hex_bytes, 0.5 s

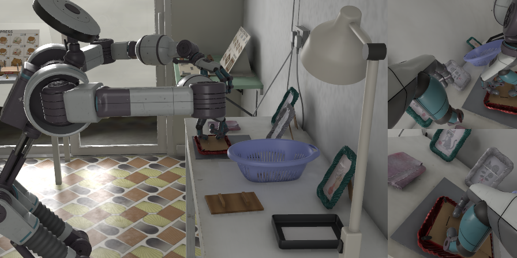R 77 805 2102, 0 100 0, 99 0 12, 16, tips 24 32 134, 26 82 135, 9 56 79. L 105 643 2254, 30 91 -28, -70 41 59, 70, tips 22 -14 153, 30 -105 154, 6 -104 154. Base. Camera 827, 0 34 94, 100 0 0

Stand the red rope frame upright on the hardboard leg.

7FD7FD7F6800800800FD080080080080080080080080080095176E7FC8BE931A3492A7FF7D08017FF85C8017FA85D801800800800
